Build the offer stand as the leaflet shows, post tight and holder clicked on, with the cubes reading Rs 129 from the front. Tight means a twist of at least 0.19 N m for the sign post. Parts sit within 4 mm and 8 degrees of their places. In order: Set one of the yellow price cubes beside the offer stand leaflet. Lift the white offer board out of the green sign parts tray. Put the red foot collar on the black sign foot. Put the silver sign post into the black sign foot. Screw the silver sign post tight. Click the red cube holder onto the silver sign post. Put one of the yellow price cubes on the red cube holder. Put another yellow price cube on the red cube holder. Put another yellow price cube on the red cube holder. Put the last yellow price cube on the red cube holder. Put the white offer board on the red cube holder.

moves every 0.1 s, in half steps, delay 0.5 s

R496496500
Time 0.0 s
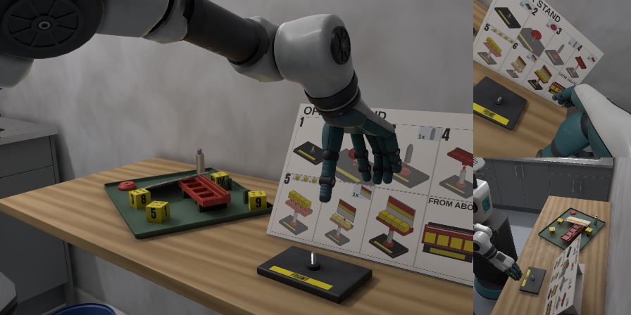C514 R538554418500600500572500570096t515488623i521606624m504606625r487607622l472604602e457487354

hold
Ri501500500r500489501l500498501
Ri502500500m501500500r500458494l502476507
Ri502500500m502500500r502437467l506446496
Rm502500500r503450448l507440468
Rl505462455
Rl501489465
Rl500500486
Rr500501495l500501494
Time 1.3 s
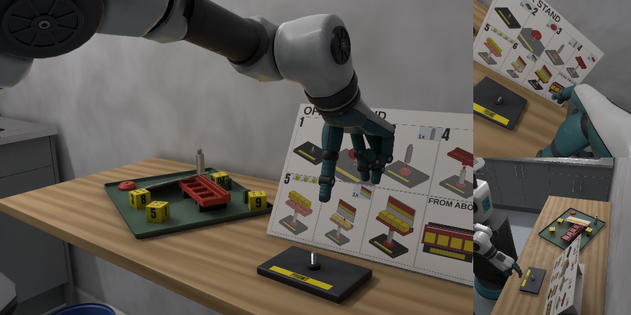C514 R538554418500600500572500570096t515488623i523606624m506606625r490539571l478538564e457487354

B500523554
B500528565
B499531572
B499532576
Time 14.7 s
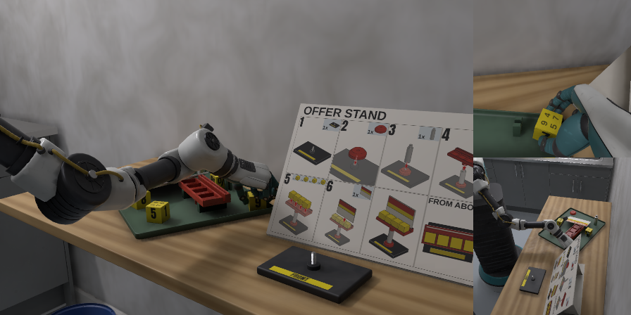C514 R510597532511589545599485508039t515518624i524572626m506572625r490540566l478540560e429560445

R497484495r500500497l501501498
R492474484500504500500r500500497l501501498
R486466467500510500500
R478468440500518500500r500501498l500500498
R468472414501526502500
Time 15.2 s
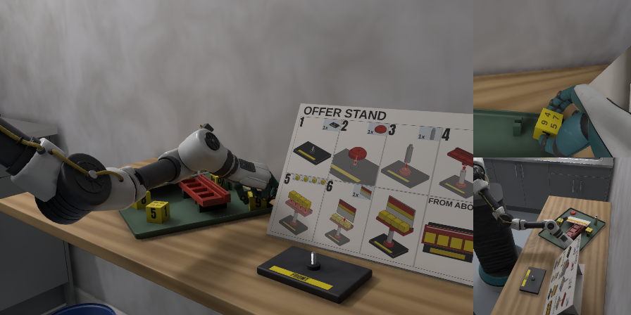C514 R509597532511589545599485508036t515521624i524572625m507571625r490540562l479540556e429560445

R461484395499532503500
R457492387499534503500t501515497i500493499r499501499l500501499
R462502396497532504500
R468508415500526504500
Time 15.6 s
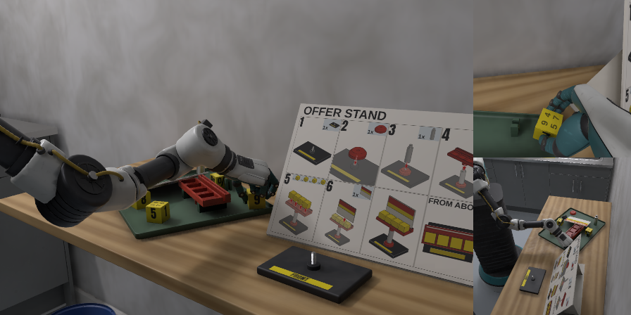C514 R509594529512589544599485505036t515520624i523571625m507571625r491540559l479541553e430560441

R478514444499518503500r500501499
R487516468499510503500
R494510487
hold
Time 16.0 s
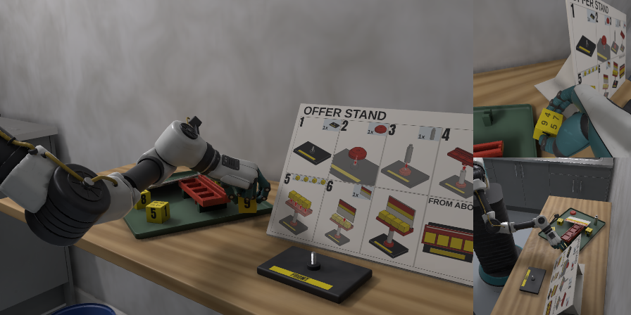C514 R503591511519589541598485486036t515520624i524571625m507571625r490541557l479541552e434559421

hold
hold
hold
hold
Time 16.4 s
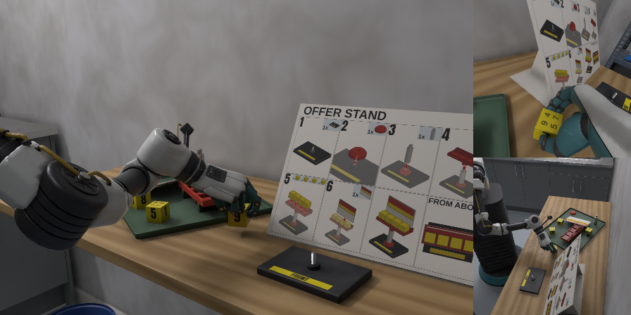C514 R498593499523589538595487473036t515521624i524571625m507571625r490542556l478542551e436555410

hold
R498500501t502515497m499493498r500501499
R496504502500502500500
R496510502500504500500
R496510502
R496510502500502500500
R498508501
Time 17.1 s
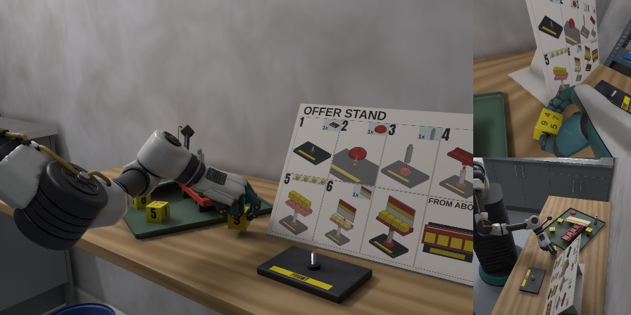C514 R498594498523590538595488473036t515521624i524571625m507571625r490542556l478542551e436554410

R498506501
hold
hold
R497498499
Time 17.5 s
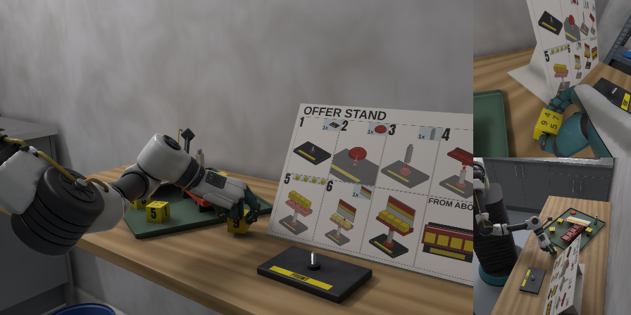C514 R498596498523590538595488471036t515520624i524571625m506571625r490543556l478542551e435557411

hold
Rt502511498i499495499m500495499
R498496501t501504500i500498500m500498500
R498496501500502500500t500499500i500501500m500501500
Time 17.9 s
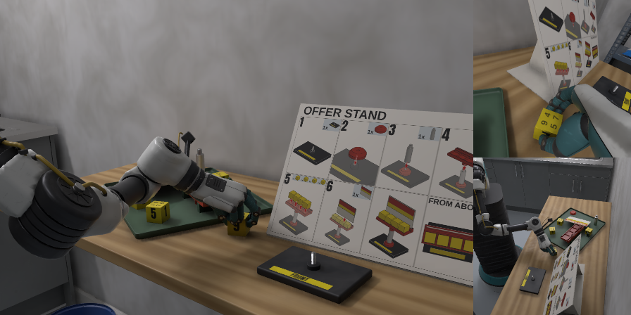C514 R498598498523590538595488471036t515520624i524571625m506571625r490543556l478542551e433558412

Rt499497500i500503500m500503500
Rt500495500i500505500m500505500
Rt500493500i500508500m500508500r500498504l500499502
Rt500496500i500506500r500499504l500498505
Rr500498507l501498505
Rl501498503
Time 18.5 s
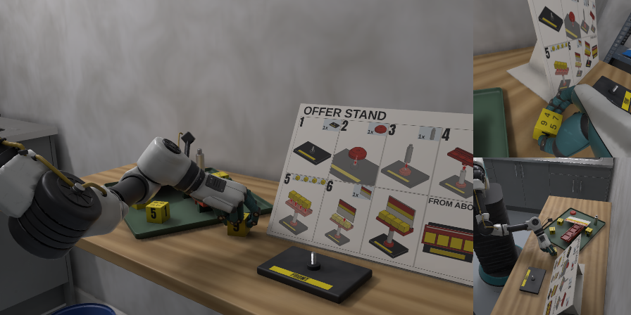C514 R498598498523590538595488470039t516519624i524573626m506572625r490543556l478542551e433558412

Rr500500503l501499503
R498488501r500500502l500500502
R498474501r500500502
R498462501r500500502l500500501
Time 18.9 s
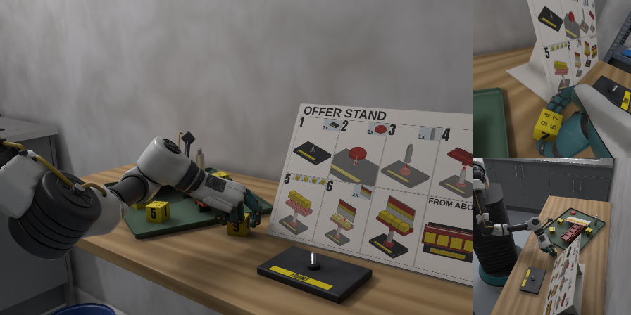C514 R498598498523590537595488470052t515513624i524580625m506580625r490541559l478540555e433558412

R497458499l500500501
R497466499
hold
hold
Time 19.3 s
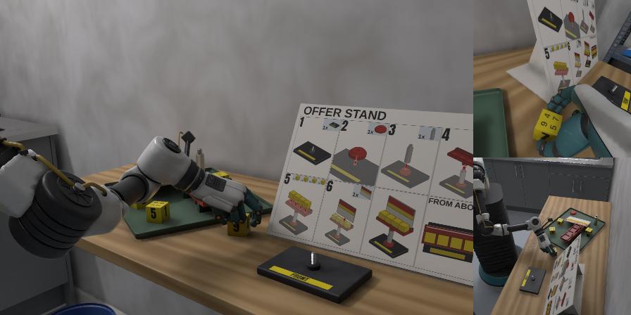C514 R498597498524590537595488470053t515513624i524581625m506580625r490541564l479539558e433558412

R498496501
hold
hold
hold
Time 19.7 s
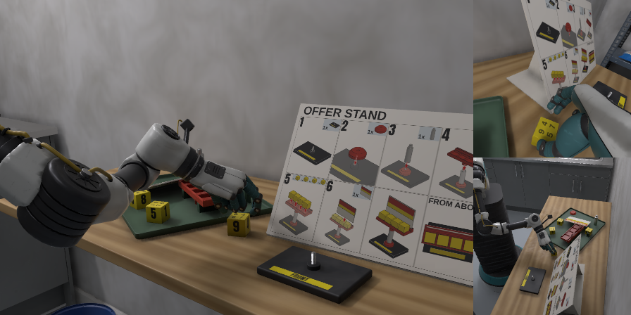C514 R498591498524590538595488470053t515513624i524581625m506580625r490541566l479539559e437554410

R498488501t500512500i500488500m500488500
R495478503
R488468512504502505500t500511500i500487500m500488500
R476466525509508514500t500508500i500494500
R461468543514514524500t500502500i500496500m500496500
R444476560520520533500t500503500
R432486577524526542500t500502499i499497499m500498499
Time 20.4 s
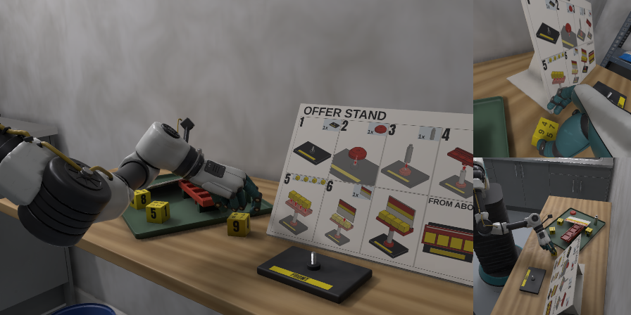C514 R498590498523590537595488470047t515515624i524578626m506578625r490541566l479539559e438553410

R423494585527528547500t500507499i499495499m500496499r500500498l500501499
R421498589528530549500t499501500i499500500m501500500r500500501l501500500
R420500587530530548500i500502501m500501501l500500501
R419500585530530548500
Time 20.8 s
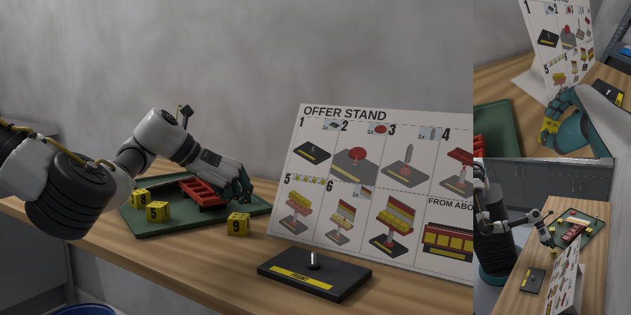C514 R494584502518589541594497465023t515527624i524565626m506566625r490541566l479539559e439553414

R419500585530530548500
R419500585530528548500
R421500584530528548500
R428500572525526543500
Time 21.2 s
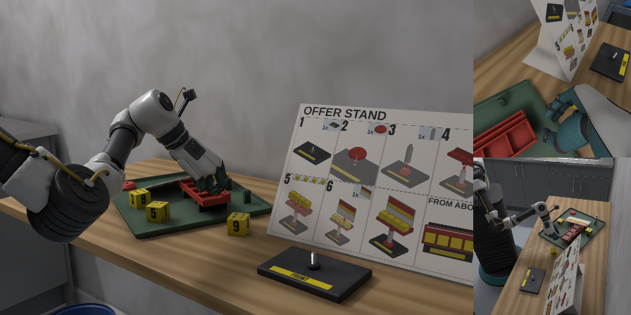C514 R480583518501584555582530452016t515532624i523562625m506562625r490541565l479539559e430562433

R440500560522522536500
R457498540515514526500
R473498526510508515500
R485496511505504506500
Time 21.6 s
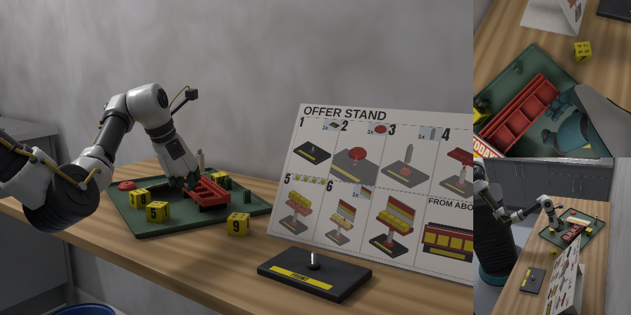C514 R464583536489570571557563447020t515530624i523564626m506564626r490541566l478539560e422564448

hold
hold
R499496498500500500500
hold
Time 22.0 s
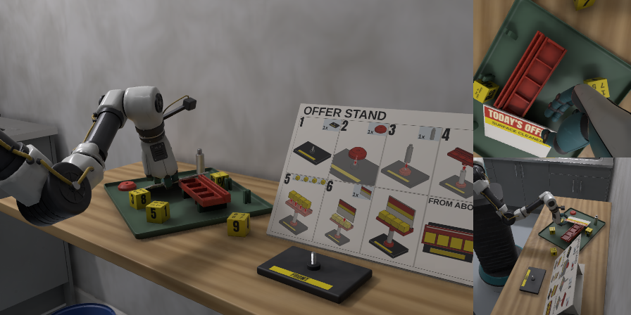C514 R452583549485555582531581451020t515529624i523564626m506564626r490541566l478539560e417565455

R499498498
R497504499
R497512499
R498522501501500502500
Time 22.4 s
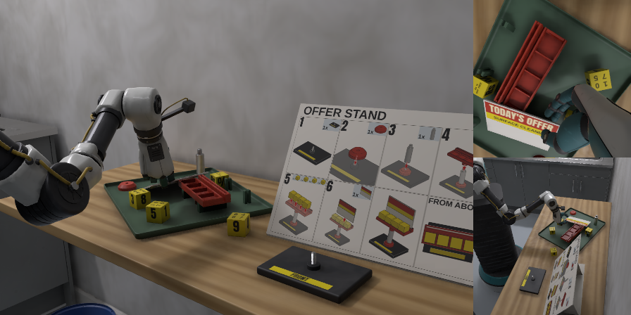C514 R451583550485553583528583452020t515529624i523564626m506564626r490541566l478539560e416565455

R497528504
R495530509
R493526517
R492518524
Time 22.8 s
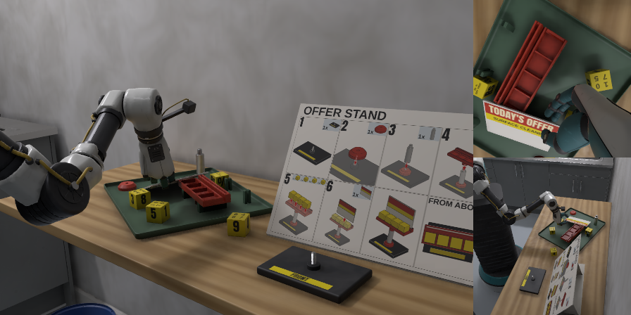C514 R451584551485553583527583452020t515529624i523564626m506564626r490541566l478539560e416565455

R491512528
R491506527
R492504521
R495502513
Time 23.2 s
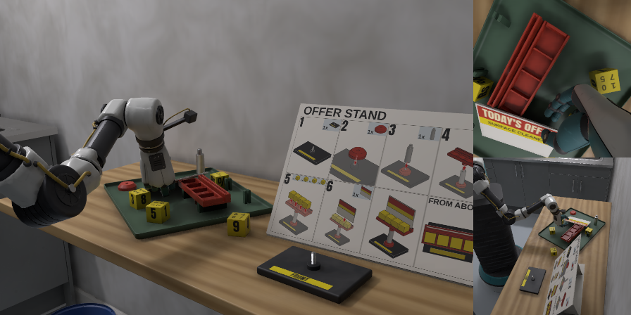C514 R451590552485553583527584452020t515529624i523564626m506564626r490541566l478539560e414566455

R496500506
hold
Rl501500500
hold
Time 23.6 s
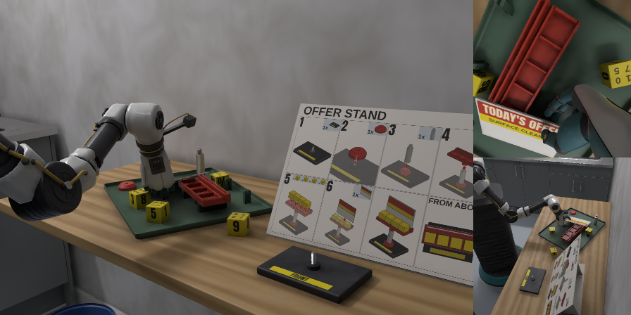C514 R450593557484553584527584452020t515529624i523564626m506564626r490541566l478539560e411565460

hold
R497496499t500505500i500493499m500494499
R497496499501502502500
Ri500494500m500495500
R499496498502500499500t500504500i500496500m500496500
Rt500504500i500495500m500496500
Rt500504500i500495500m500495500
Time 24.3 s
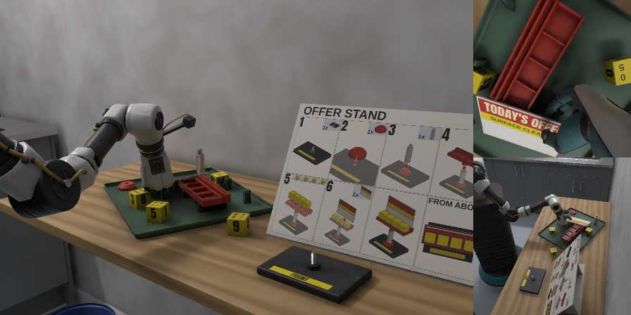C514 R449594559485553583527584452020t515529624i523564626m506564626r490541566l479539560e410565462

R497496499500500500500t500504500i500495500m500495500
Rt500501500i500499500m500498500
Rt501508497i499496498m500498498r500500499l500500499
Rt502516494i498493497m499495497r500500497l500500497
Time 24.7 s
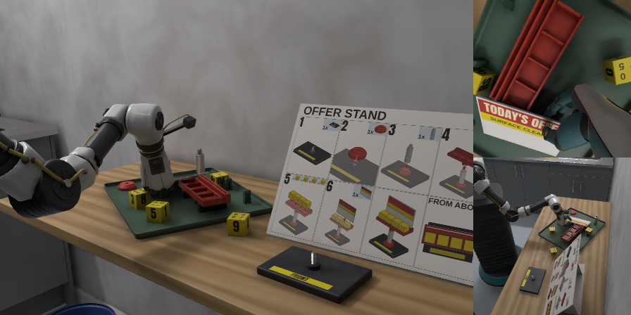C514 R449594559485552584526584452008t515535624i524557626m506558625r490541566l479539560e410565462

Rt502520492i498490496m499492495
Rr500500497l501500497
Ri497489496m500491496r500500497l501501497
R497494499
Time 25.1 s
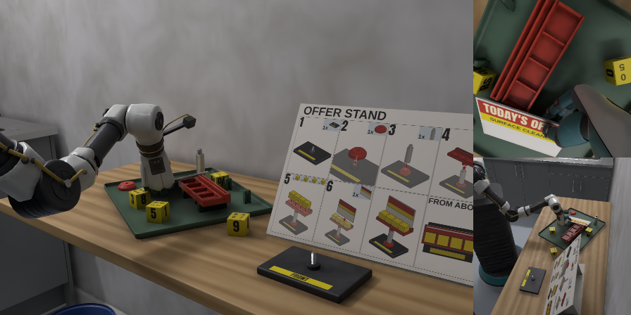C514 R449594559485552584526584452002t515537625i524553626m506553626r490541566l479539560e410565462

R497488499r500500497l500500498
R497478504l500500498
R496466506r499500497l500500498
R494454512
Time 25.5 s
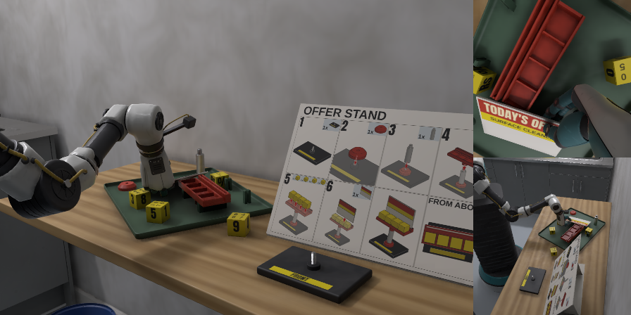C514 R449594559485552584526584452000t515539624i524553626m506553625r490541563l479539557e410565462

R493444517i498490496r500501498l500501498
R492434521
R492430520
R493428514r499501499l500501499
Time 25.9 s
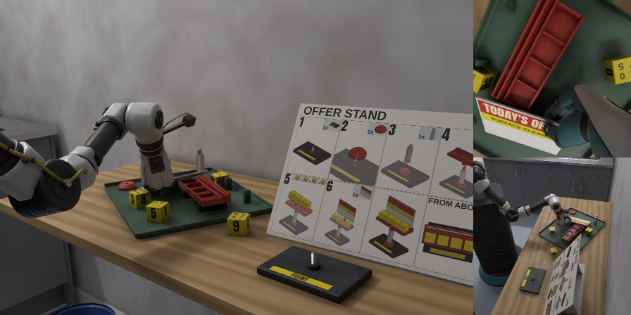C514 R449592559485552584526584452000t515539624i523552626m507553625r491540560l479540554e410565463

R495432507
R496446502
R497462499r500501499
R497476499
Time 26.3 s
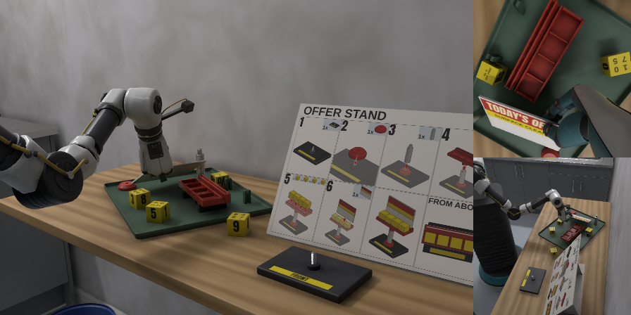C514 R449583562485552584526584452000t515539624i524552626m507553625r490541557l479541551e410561467

hold
hold
hold
hold
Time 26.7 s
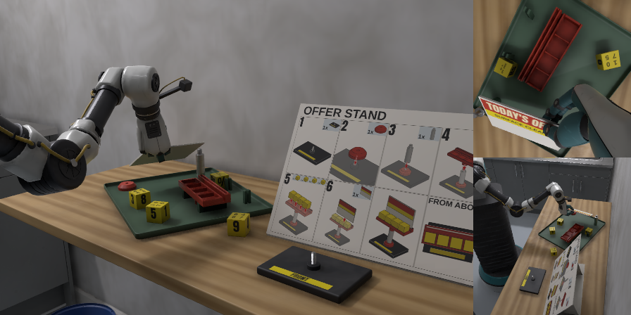C514 R448571564485552584526584452000t515539624i524552626m507553625r490542556l478542551e411557472

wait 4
R505494496500496496500
R514490493498490492500
R532486487496482482500
R544482481494472474500
R561478475494462463500
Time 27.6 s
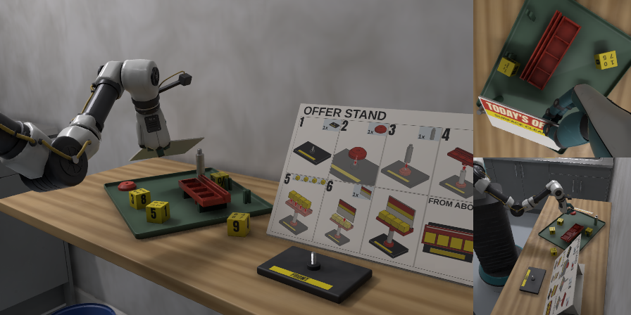C514 R448569564485552584526584452000t515539624i524552626m507553625r490543556l478542551e411556473

R572474470494456459500
R578472469492452455500
R578470467491450453500
R578470467491450453500
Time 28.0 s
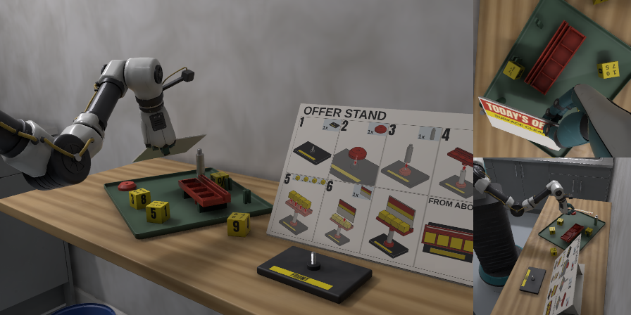C514 R452568563482555581536581453000t515539624i524552626m507553625r490543556l478542551e412555473

R576472468491452453500
R577472470491452453500
R575472471491450453500
R576470468491450453500
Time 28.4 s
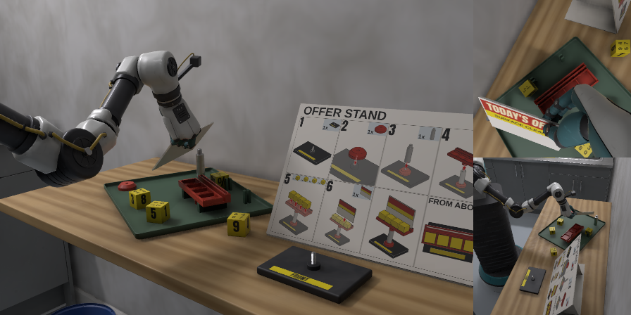C514 R466564557475565572568564465000t515539624i524552626m507553625r490543556l478542551e419553470

R576472468492452455500
R574472469492452455500t503519493m499493496
R568478470491454458500
R556492473494460463500
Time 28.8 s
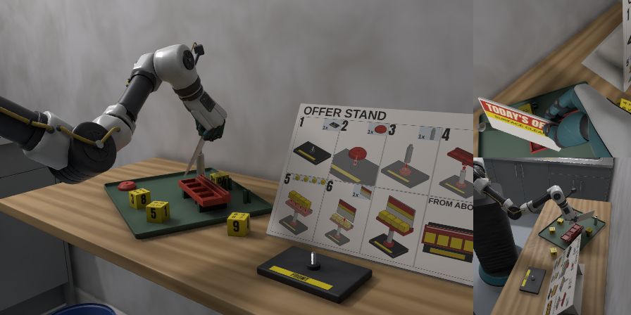C514 R481560551475577559592538489000t515539624i524552626m507553625r490543556l478542551e427549465

R545510478495470471500
R527526487498482481500
R514532493499490489500
R503530496
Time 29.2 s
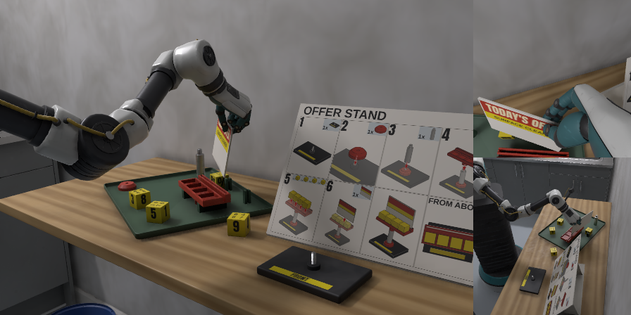C514 R496556545482587547598510519000t515538624i524552626m507553625r490543556l478542551e435545459

R498522496
hold
R496502497
hold
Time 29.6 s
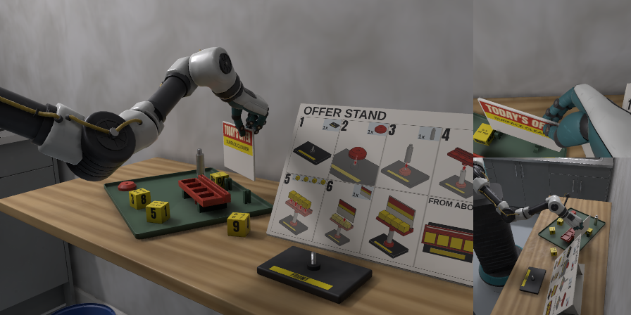C514 R505559542489591541593495537000t515539624i524552626m507553625r490543556l478542551e439544453

hold
hold
hold
hold
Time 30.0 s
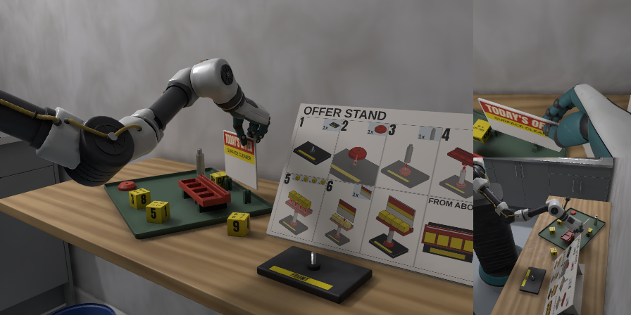C514 R505563541490591541593494537000t515539624i524552626m507553625r490543556l478542551e438546452

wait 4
R496498497
R496502497502502499500
R496506497503504501500
R498506496504504503500
R498508496
R498508496
R496508497
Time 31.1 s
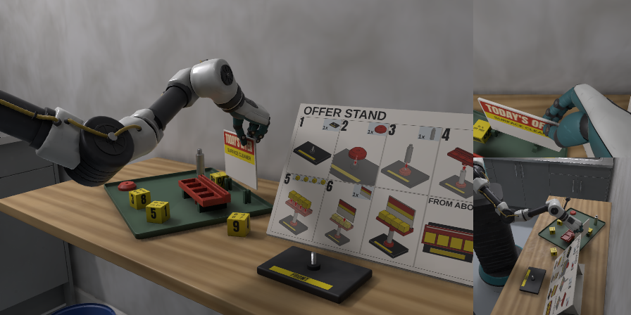C514 R505564542490591541593494537000t515539624i524552626m507553625r490543556l478542551e438546452

R496508497
R496506497
hold
hold
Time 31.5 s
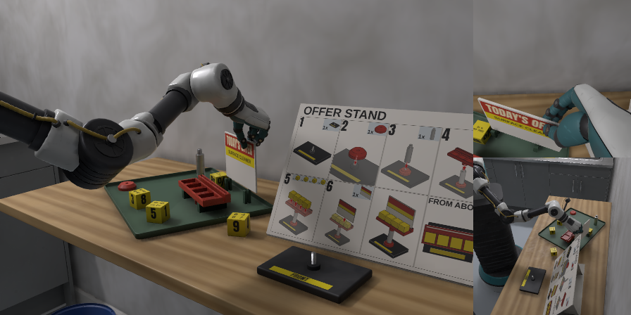C514 R505566541489590543593494535000t515539624i524552626m507553625r490543556l478542551e438547451

hold
R497498499
R497502499
R496504497
